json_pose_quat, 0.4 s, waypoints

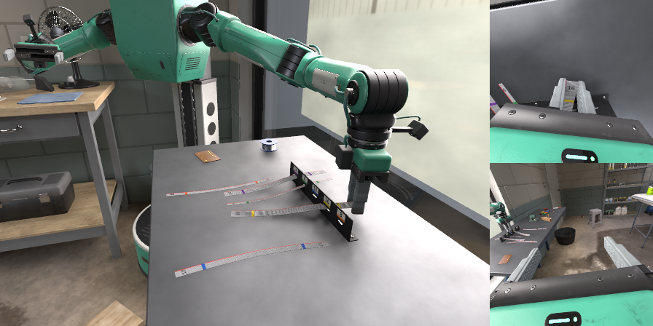R 512 -65 1110, 60 79 -10, 80 -60 9, 110. L 467 856 876, 0 -1 -100, 89 46 0, 20. Camera 983 912 1173, -79 -46 -41, -50 87 -1
{"right": {"position": [0.512, -0.065, 1.110], "rotation": [0.270, -0.650, -0.358, -0.614], "gripper": 0.110}, "left": {"position": [0.467, 0.856, 0.876], "rotation": [0.002, 0.521, 0.854, -0.003], "gripper": 0.020}}

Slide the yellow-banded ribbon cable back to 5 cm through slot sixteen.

{"right": {"rotation": [0.270, -0.649, -0.358, -0.614]}, "left": {"position": [0.459, 0.864, 0.873], "rotation": [0.002, 0.484, 0.875, -0.004], "gripper": 0.016}}
